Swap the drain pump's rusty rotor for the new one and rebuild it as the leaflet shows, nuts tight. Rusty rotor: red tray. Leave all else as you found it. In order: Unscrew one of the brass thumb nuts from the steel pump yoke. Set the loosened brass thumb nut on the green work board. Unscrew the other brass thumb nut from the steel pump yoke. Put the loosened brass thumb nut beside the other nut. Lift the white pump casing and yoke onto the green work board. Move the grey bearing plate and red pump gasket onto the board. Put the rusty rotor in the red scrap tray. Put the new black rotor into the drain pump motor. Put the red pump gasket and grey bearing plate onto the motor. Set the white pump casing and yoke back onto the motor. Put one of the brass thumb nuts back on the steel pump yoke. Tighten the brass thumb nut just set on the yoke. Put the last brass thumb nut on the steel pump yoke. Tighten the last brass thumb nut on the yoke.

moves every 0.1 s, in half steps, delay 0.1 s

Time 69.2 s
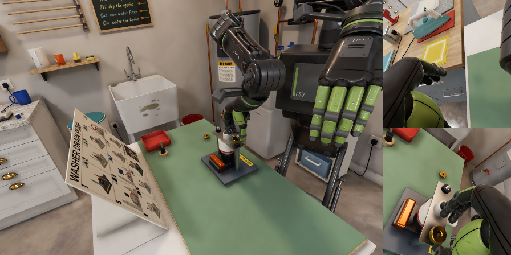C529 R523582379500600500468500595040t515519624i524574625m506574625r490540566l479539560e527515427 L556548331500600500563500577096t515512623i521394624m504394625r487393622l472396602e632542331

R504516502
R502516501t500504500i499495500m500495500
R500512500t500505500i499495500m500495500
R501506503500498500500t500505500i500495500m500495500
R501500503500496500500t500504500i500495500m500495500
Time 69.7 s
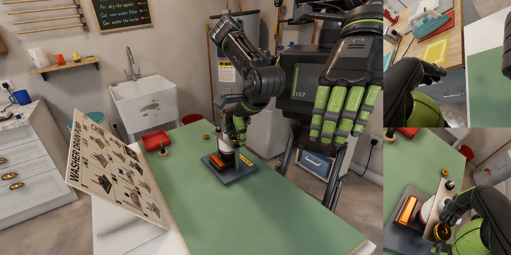C529 R524586379500600500468500595027t515525624i523567625m506567625r490540566l479539560e526516426 L556548331500600500563500577096t515512623i521394624m504394625r487393622l472396602e632542331

R501498503500494500500t500500499i500495500m500495500
R501498503500494500500t500499500i500495500m500495500
R501498503500492500500i500495500m500495500
R501498503498488499500t500505499i500498499m500499499
R502498501497472501500t501515496i499496498m500496497r500500498l500500498
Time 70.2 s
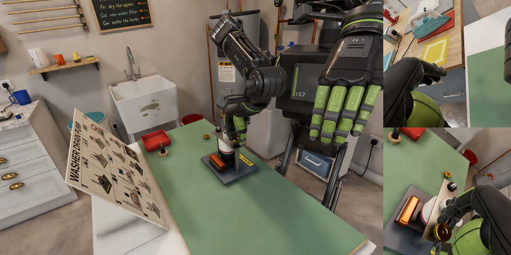C529 R524586379500600501462499592022t515524625i524561626m506561626r490540566l479539560e526516427 L556547331500600500563500577096t515512623i521394624m504394625r487393622l472396602e632542331

R502498501499450502500t502522494i498492497m499493496r500500497l500500497e502484513
R501498503499418502500t501522493m499492496l501500497
R503496504499392502500i498489497m499491497r500500497l501501497
R502496505499382502500t500520494i499488496r500500497e474476561
R502496505499382502500l500500498
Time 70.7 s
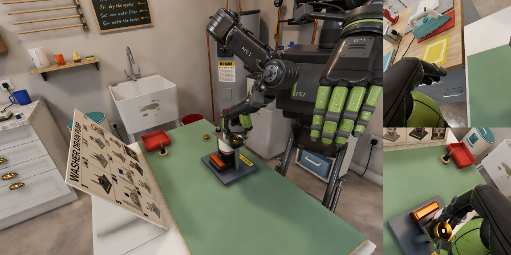C529 R524586379500600500412500547018t517529624i523563626m505561625r491540562l479539556e524511433 L556548331500600500563500577096t515512623i521394624m504394625r487393622l472396602e632542331

R503496504499380502500r499500497l500500498e453496584
R503496504500378500500
R503494504500378500500t499519494m500491496r500501497l500501498e438528603
R504494505497382501500
R504494505497392501500e448550592
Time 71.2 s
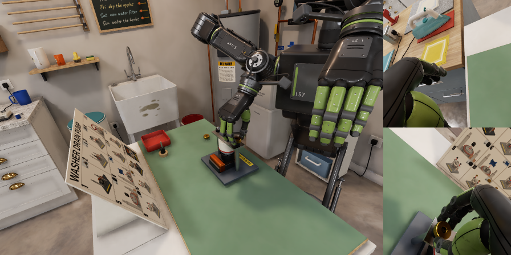C529 R523586379500600501419501441017t516529624i525563626m505561625r490541558l479540553e511512456 L555548331500600500563500577096t515512623i521394624m504394625r487393622l472396602e632542331

R504494505497402501500i497486495r499501499l500501499
R505492503497410501500
R503492504498416499500e476546541
R503492504498422499500t501517495m500488495r500501499l500501499e478550524
R501492503498424499500e470574509
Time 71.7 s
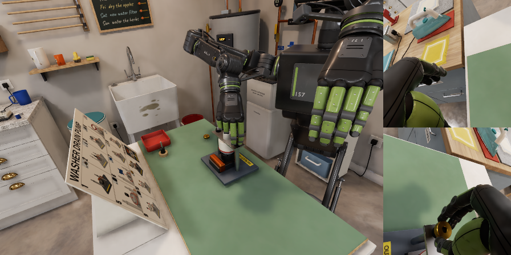C529 R523587379499600501493501400018t515530624i524564626m506562626r490542557l478541552e501525475 L555548331500600500563500577096t515512623i521394624m504394625r487393622l472396602e632542331

R501492503498420499500e470586493
R500492504500416500500e479570475
R500492504500412500500e489548458
R500494504501404498500e496534436
R500494504501396498500
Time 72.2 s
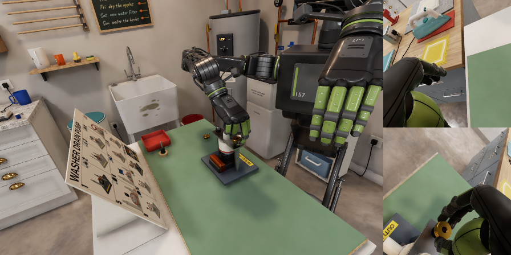C529 R524587379498600500566501425018t515530624i524564626m506562626r490542556l478542551e495542471 L556547331500600500563500577096t515512623i521394624m504394625r487393622l472396602e632542331

R500494504502388501500
R500494504502382501500e524510388
R500496504503378499500
R501496507503384499500e542500393
R501496507502398501500t501516495r500501500
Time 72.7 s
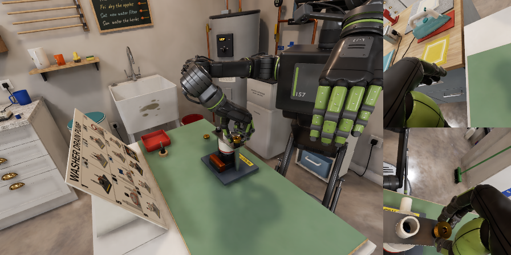C529 R524586379500600499598500521018t514530624i524563626m506562626r490542556l478542551e499547447 L556548331500600500563500577096t515512623i521394624m504394625r487393622l472396602e632542331

R499496506501410503500i498487496m500489495e543466432
R500498504501414503500t502518494e553424444
R500498504501412503500t503519494e565404451
R498498504501410503500e566416458
R498498504502436501500t503519494m500491496e546452473
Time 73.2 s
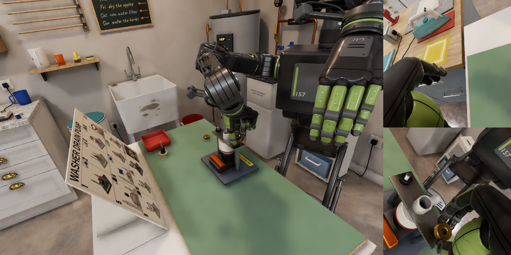C529 R524586379500600500549500587018t514528624i524561625m506561625r490543556l478542551e512534430 L556547331500600500563500577096t515512623i521394624m504394625r487393622l472396602e632542331

R498498504502472501500t503518494i498489496m500492496
Rt502516495i498490496
Rt501514496i499491497m500494497
Rt502517495i499490496m500493497
Rt502519494i498489496m500492496
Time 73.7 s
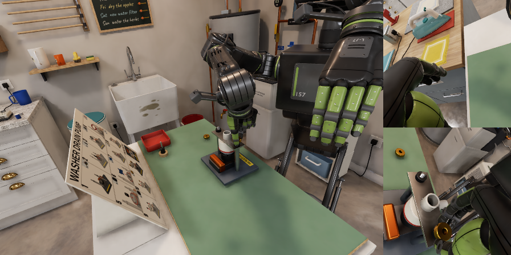C529 R524586379500600501530499596018t514528624i524561625m506561625r490543556l478542551e518527427 L556548331500600500563500577096t515512623i521394624m504394625r487393622l472396602e632542331

R501498503500500500500t503520494m499491496
Ri498488496
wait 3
R498498504500504500500t501510497i499494498m500496498
R498496504500512500500t499500500i499500500m500500501
R498496504500534500500t500498500i500502500m500502500
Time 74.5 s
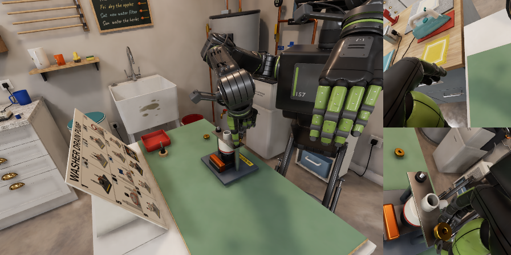C529 R524586379500600501531499595019t514527624i524562625m506561625r490543556l478542551e518527427 L556548331500600500563500577096t515512623i521394624m504394625r487393622l472396602e632542331

R498498504498558499500t501496500i500504500m500504500e484504517
R499498502498588499500t501496500i500505500m500504499
R501496503498608499500t501498500e447524556
R501496503499618497500e432540579
R500496504499620497500t500501500i500502500m500502500r500499502l500499501e431552595
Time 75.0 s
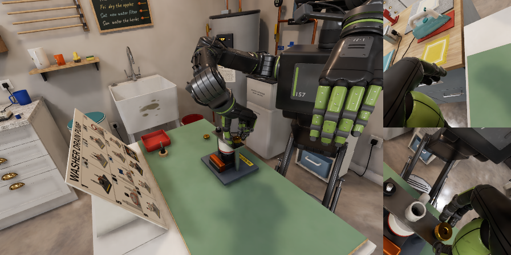C529 R524586379499600500587501550029t514523624i523567625m506566625r490543556l478542551e510530435 L556547331500600500563500577096t515512623i521394624m504394625r487393622l472396602e632542331

R500496504499620497500t500501500m500503500r500500504l501498505
R501494503499620497500r500500504
R502492501499622497500r500500503
R504496500496620498500e494472596
R506496501496606498500r500499502l500500502
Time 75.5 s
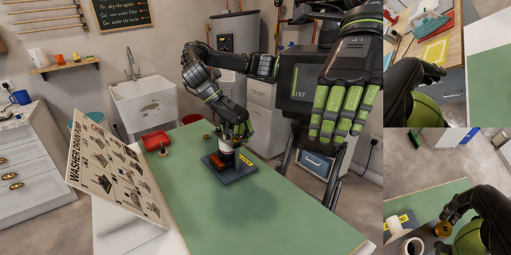C529 R523586379500600502583501444030t514524624i523569625m506570625r490543561l479540556e498535462 L555547331500600500563500577096t515512623i521394624m504394625r487393622l472396602e632542331

R506496501496596498500e520444556
R504496500498586499500
R507496499498578499500r500500502l500500501
R507498499499572497500m501500500e556410494
R506498501501570498500l500500501
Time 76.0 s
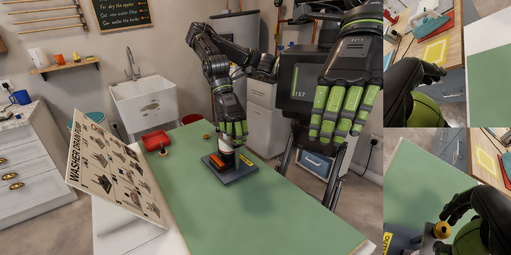C529 R523586379500600500514500401030t514524624i523569625m506569625r490542563l478540558e504519475 L555548331500600500563500577096t515512623i521394624m504394625r487393622l472396602e632542331

R506498501501568498500r500499501e578410465
R506498501501566498500r500499501e557444465
R504500502503566499500r500499501l501499501e529476468
R502500501503572499500r500499501e505500462
R500500500501594498500e492516443
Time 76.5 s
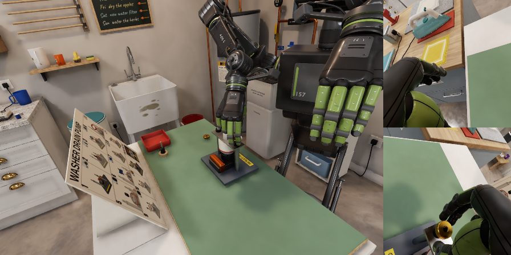C529 R524586379500600501453501412030t514524624i523569625m507569625r490541565l479539559e519501468 L556548331500600500563500577096t515512623i521394624m504394625r487393622l472396602e632542331

R500500500500614500500r500500501e484532419
R500500500500620500500e495536404
R502500501501622498500
R504500502502622496500
R504498502504622497500e534522407
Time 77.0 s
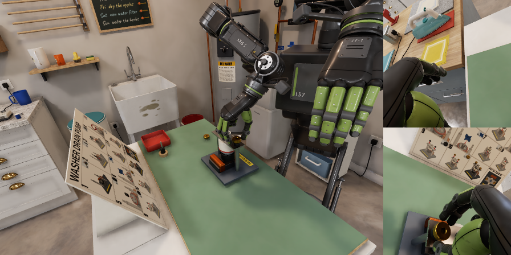C529 R523586379500600499400500496030t514524624i523569625m507569625r490540566l479539559e520506448 L555548331500600500563500577096t515512623i521394624m504394625r487393622l472396602e632542331

R504500502504622497500
R502502501501620498500
R499500502501620498500
R501498503501606498500
R501498503501562498500
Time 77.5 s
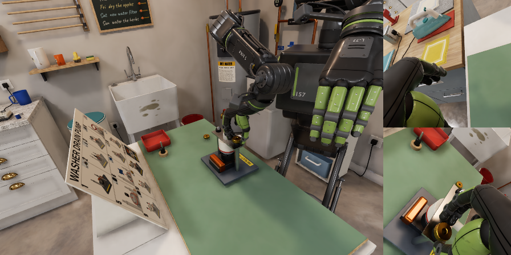C529 R523586379500600500452500588030t514524624i523569625m507569625r490540566l479539559e526513429 L556548331500600500563500577096t515512623i521394624m504394625r487393622l472396602e632542331

hold
R500498504500502500500
hold
Rt501504500i500495500m500496500
R502500501498496499500
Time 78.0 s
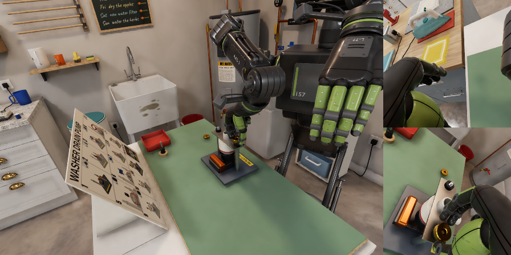C529 R524586379500600501468499595030t514524624i523569625m507569625r490540566l479539559e526516426 L556547331500600500563500577096t515512623i521394624m504394625r487393622l472396602e632542331

R501498503498494499500t500504500i500495500m500496500
R501498503500494500500t500498500i500495500m500496500
R501498503500494500500i500495500m500496500
R501498503500492500500i500499500m500495500
R501498503499486502500m500495500
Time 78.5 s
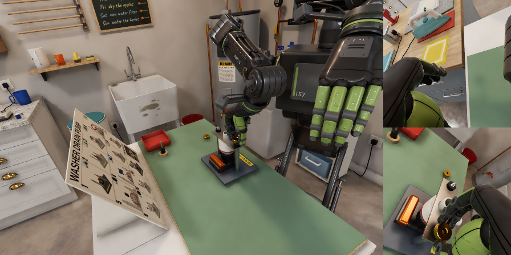C529 R524586379500600500463500593023t515524624i524562626m507563625r490540566l479539559e526516427 L556548331500600500563500577096t515512623i521394624m504394625r487393622l472396602e632542331

R502498501499468502500t500501500i500498499m499500500
R502498501500444500500t501507499i500495499m499498499r500500499l500500499e500484516
R502498501500412500500t501512498i499493498m500496498r500500497l500500497
R502498501499390502500i499492498l501500497
R504496502497382501500t500511498i499491498m500495498r500500497e472476565
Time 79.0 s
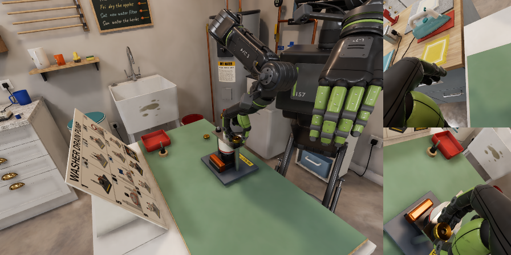C529 R523586379500600501421500562019t515527624i524562626m506561625r490540564l479539558e525512431 L556548331500600500563500577096t515512623i521394624m504394625r487393622l472396602e632542331

R504496502497378501500t501511497i499490497r500500497l501501497
R504496502499378502500
R505496503499380502500m500494497r500500497l500500498e444514595
R505496503497380501500r500500497l500500498
R507494504497382501500e441544602
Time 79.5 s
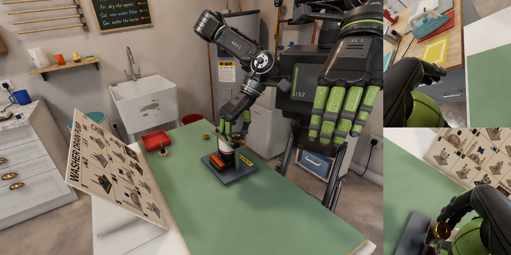C529 R523586379500600501410500457018t516529624i525563626m506561625r491540560l479540554e514510452 L555548331500600500563500577096t515512623i521394624m504394625r487393622l472396602e632542331

R507494504497392501500e450550589
R507494504497404501500i497488496r499501498l500501499e462552570
R505492503498412499500e468552555
R504492505498418499500e475548539
R504492505497422501500r500501499l500501499e473558520
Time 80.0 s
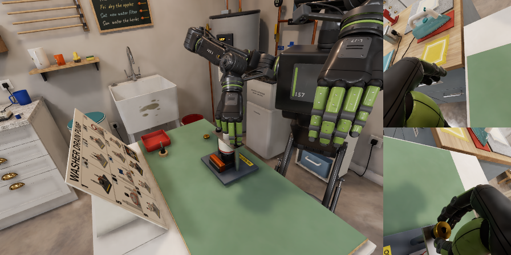C529 R523586379499600501481501402018t515529624i524563626m507562625r490541557l479541552e502523473 L555548331500600500563500577096t515512623i521394624m504394625r487393622l472396602e632542331

R503492504497422501500e469580504
R503492504500418500500e468594487
R502492505500416500500r500502499e476594464
R500494504501410498500e486572449
R499494506503402499500
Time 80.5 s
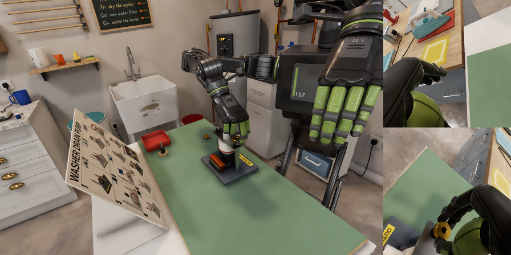C529 R524586379498600500554501416018t515529624i524563626m506562625r490543556l478542551e495543473 L555548331500600500563500577096t515512623i521394624m504394625r487393622l472396602e632542331

R501494507502392501500
R501494507502386501500
R499496506503380499500e527508390
R499496506503378499500
R499496506502386501500e543490398
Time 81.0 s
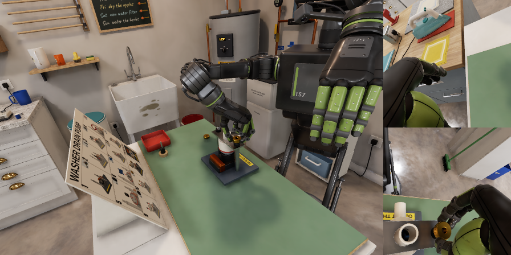C529 R524586378499600499600501503018t515529624i524563626m506562625r490543556l478542551e497550451 L556547331500600500563500577096t515512623i521394624m504394625r487393622l472396602e632542331

R499496506502404501500e542474422
R499496506504416502500e545440442
R499498506503418504500e552412453
R497498505501414503500e563402454
R495498504502412501500e566416461
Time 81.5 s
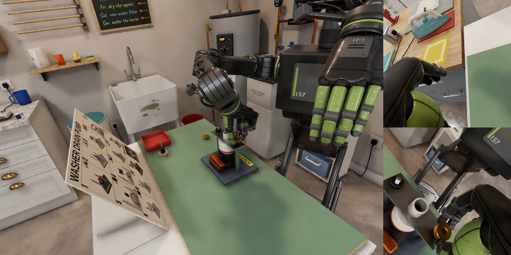C529 R524586379500600499562501578018t514528624i523562626m506560625r490543556l478542551e509539432 L556548331500600500563500577096t515512623i521394624m504394625r487393622l472396602e632542331

R495496504502436501500e546450473
R496496503502472501500
R496498503
hold
Rt503511497m499495498
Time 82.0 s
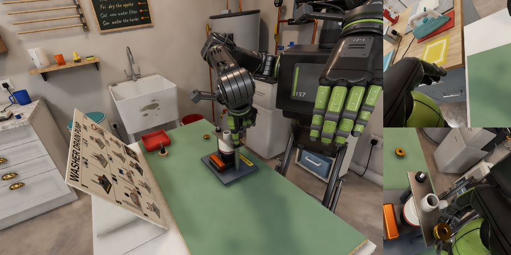C529 R524586379501600500529500596018t514528624i524561626m506560625r490543556l478542551e518527427 L556548331500600500563500577096t515512623i521394624m504394625r487393622l472396602e632542331

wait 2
Rt503511498i499490497
R498498504500506500500t502505499i499495499m500498499
R498498504500512500500t500499500i500501500m500501500
R496498503502534501500t500498500i500502500m500502500
R498498504502560501500t500496500i500504500m500504500e486504513
R499498502500590500500i500504500
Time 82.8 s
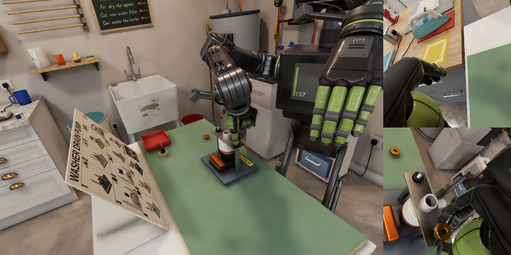C529 R524585379500600500539500592022t514526624i524563626m505562625r490543556l478542551e517528427 L556548331500600500563500577096t515512623i521394624m504394625r487393622l472396602e632542331

R501496503498610499500t500498500m500502500e448522558
R500496504499620497500t500501500e432540579
R500496504500622496500i500501500m500501500e430554596
R500494504500622496500t501501500i500503499m500503500r500499502l500499501
R501494503499622497500
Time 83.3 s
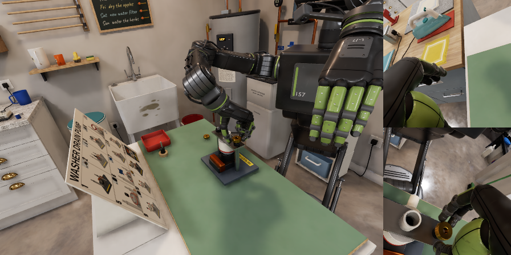C529 R524586379499600500598501520027t514524624i524567626m505566625r490543556l478542551e503534445 L555548331500600500563500577096t515512623i521394624m504394625r487393622l472396602e632542331

R502494501499622497500i500502500l500499501
R504496502499620497500r500500502l500500502e494470599
R504496502497610496500m501500500l501499505
R506496501497596496500m501500500r500497504
R506496501499588497500r500497504l501499504e532432533
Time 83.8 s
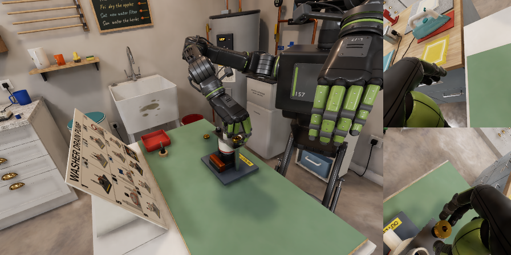C529 R523586379499600501563501422030t515524624i524570626m506569625r490542559l478540554e499529471 L555547331500600500563500577096t515512623i521394624m504394625r487393622l472396602e632542331

R505496498498578499500
R507498499500572500500i500499500r500500502l500500502e561404492
R506500501501570498500r500500502l500500502
R505498503501570498500t500500501r500500502e574414467
R504498502501568498500r500500502e554446468
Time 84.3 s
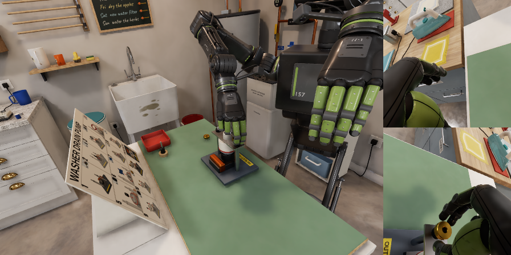C529 R523586379500600500495500400029t515524624i524569626m506569625r490540564l479539559e512507473 L555548331500600500563500577096t515512623i521394624m504394625r487393622l472396602e632542331

R502500501501566498500e526478469
R502500501501572498500r500501501e506500463
R502500501501592498500e492516443
R500500500501612498500e484534419
R501498498501622498500e496536402
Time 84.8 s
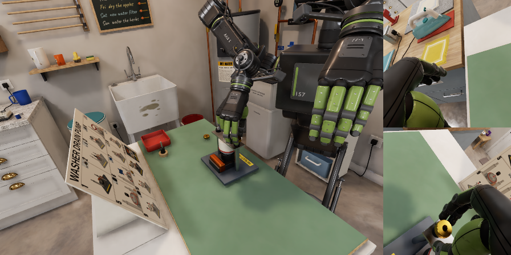C529 R523586379500600500432500427029t515524625i524569626m506569625r490540566l479539560e519502463 L555547331500600500563500577096t515512623i521394624m504394625r487393622l472396602e632542331

R502500501503622499500
R504500502503622499500
R504498502501622498500e533522409
R504500502502622496500
R501502503502622496500
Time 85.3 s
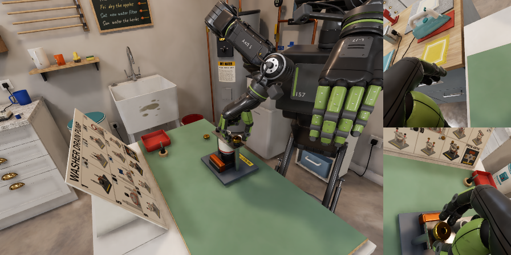C529 R523585379499600499404500530029t515524625i524569626m506569625r490540566l479539560e524507439 L556547331500600500563500577096t515512623i521394624m504394625r487393622l472396602e632542331

R499500502502622496500
R499498502501606498500
R501498503501560498500
R503498504500518500500
hold
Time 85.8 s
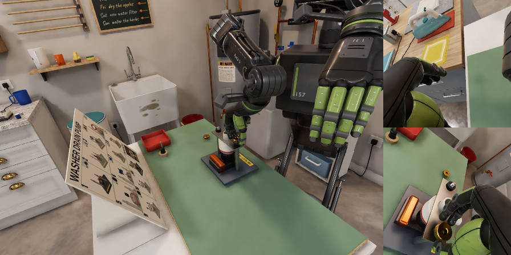C529 R524585379500600500467500594029t515524625i524569626m506569625r490540566l479539560e526516427 L555548331500600500563500577096t515512623i521394624m504394625r487393622l472396602e632542331

R501498503
Rt500506500i500494500m500495500
R499500502500498500500
R501498503500496500500t500504499i500494499m500495500
R501498503500494500500t501500499i500494499m500495500
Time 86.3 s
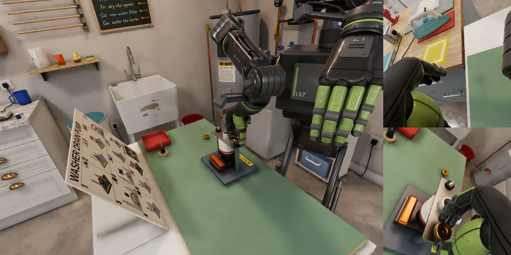C529 R524585379500600500467500594023t514527625i524565626m506565625r490540566l479539560e526516426 L556548331500600500563500577096t515512623i521394624m504394625r487393622l472396602e632542331

R500498504500492500500i500499500m500495500
R500498504500492500500t501503500m500500499
R501498503500486500500t501511498i499498499m500499499r500500499l500500499
R502498501500468500500t501515497i499495499m500498499r500500497l501500497
R501498503499444502500t500512497e500482516
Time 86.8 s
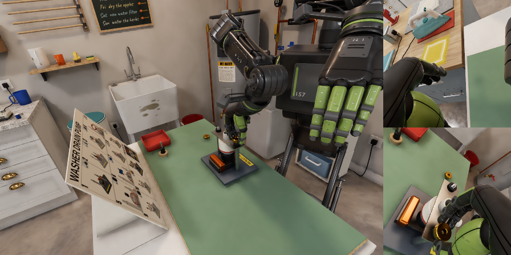C529 R524585379500600501459500591021t515526625i524563626m506562625r490540566l479539559e526515427 L556548331500600500563500577096t515512623i521394624m504394625r487393622l472396602e632542331

R500498504499414502500i499494498m500496498r500500497l501500497
R500498504499390502500r500500497l500500498
R501498503498380499500t500512497i499493498l500500498e471478566
R503496504498378499500t500513497m499496499r500500497l500500498
R503496504499380502500t499515496i499492497m499495498l500501498
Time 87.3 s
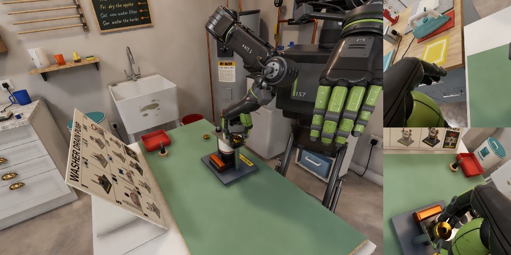C529 R523586379500600500406500533019t516528624i524563625m507562624r491540561l479539555e523509438 L556548331500600500563500577096t515512623i521394624m504394625r487393622l472396602e632542331

R503496504499380502500t499514496i499491497r500501497l500501498e443514594
R503496504497378501500m500494498l500501498
R503494504497382501500i498490497l500501498e440544604
R503494504497394501500r499501499
R503494504497404501500
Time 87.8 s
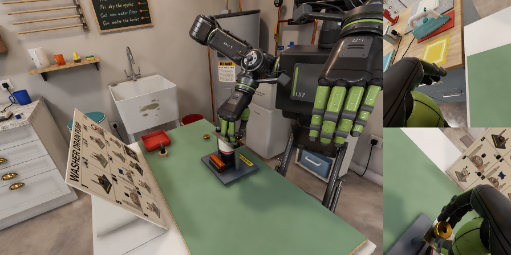C529 R523586379500600501429501430018t515530624i524564626m506563625r491541557l479541552e508515463 L555548331500600500563500577096t515512623i521394624m504394625r487393622l472396602e632542331

R503492504497410501500e468552555
R503492504497416501500t500512497m500492497r500501499l500501499
R504492502498420499500e471566521
R501492503498420499500e467588503
R501492503498418499500e469594486
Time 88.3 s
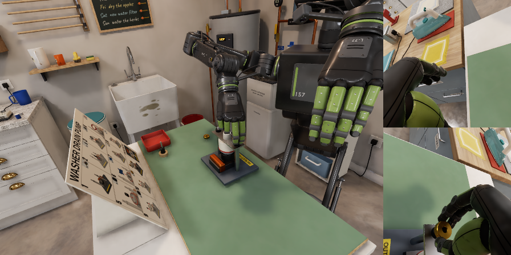C529 R523586379499600501504501400018t514530624i524564626m506563626r490542556l478542551e499529476 L555548331500600500563500577096t515512623i521394624m504394625r487393622l472396602e632542331

R501494503498416499500e480572469
R500494504501408498500
R501494503502400501500
R501494503502392501500e507520411
R500494504501386498500
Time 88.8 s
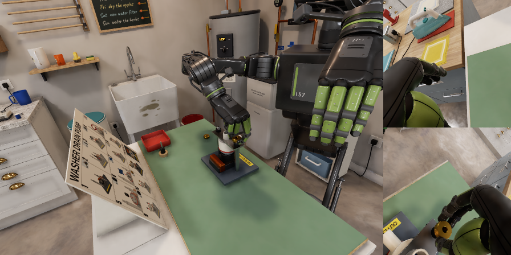C529 R524586379498600500583502444018t514531624i524564626m506564626r490542556l478542551e495547462 L556548331500600500563500577096t515512623i521394624m504394625r487393622l472396602e632542331

R500496504501382498500
R502496505502378501500e538502387
R502496505502388501500
R502496505502406501500t503510497i499491497r500501500e541484420
R502498505501418503500t504512496i499490497e543448441
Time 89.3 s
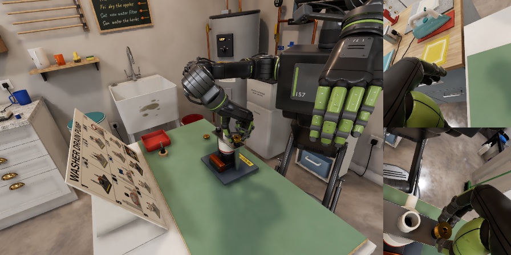C529 R524585379500600499593500536018t513530624i524563626m506563626r490542556l478542551e502548440 L556548331500600500563500577096t515512623i521394624m504394625r487393622l472396602e632542331

R502498505501418503500i499492498e553414451
R500498504501414503500t503514496m500494497e565404455
R498498504499412502500t503515496e566416461
R498498504499438502500t502515496
Re517486489
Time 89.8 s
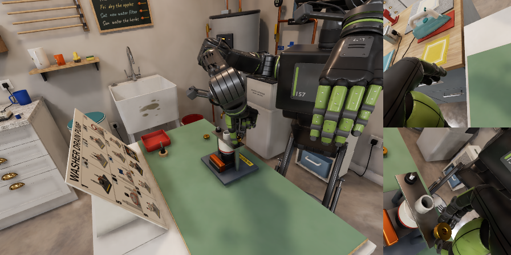C529 R524585379500600500540500592018t514528624i524562625m506561625r490543556l478542551e516529428 L556547331500600500563500577096t515512623i521394624m504394625r487393622l472396602e632542331

hold
R498498504500500500500t502514497m499496499
Rt502515496m499495498
hold
hold
R498498504500504500500t502513497i499493498m500496498
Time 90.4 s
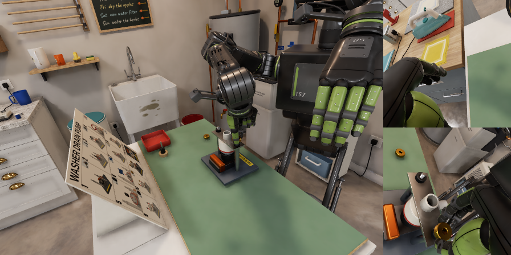C529 R524585379500600500529500596018t514529624i524562625m506561625r490543556l478542551e518526427 L556548331500600500563500577096t515512623i521394624m504394625r487393622l472396602e632542331

R498498504500512500500t501505499i500497499m500498499
R500498504500534500500t500499500i500501500m500501500e483520507
R500498504498558499500t501497500i500503500m500503500
R498498504498588499500t501496500i500505500m500504500
R498498504499612497500t502496500i500506500m500506500r500498503l500498503
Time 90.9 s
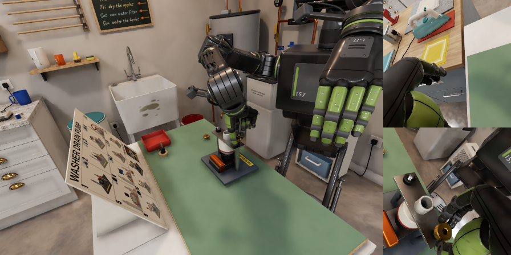C529 R524585379500600500557500582023t513526625i524564625m506564625r490543556l478542551e515529429 L556548331500600500563500577096t515512623i521394624m504394625r487393622l472396602e632542331

R501496503499620497500t501499500m500506500r500497504e442526578
R502496501499622497500m501504500r500498507l501498506e436544595
R501496503499624497500m501501500l500500504
R501494503499624497500m500499500r500500504l501500502
R504494502497624496500l500500502
